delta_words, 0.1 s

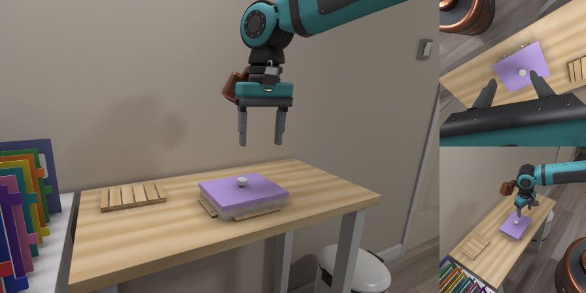R 91 129 527, 0 100 -1, -98 0 -19, 70. Camera 294, 0 27 96, 100 -1 0

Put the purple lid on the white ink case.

done
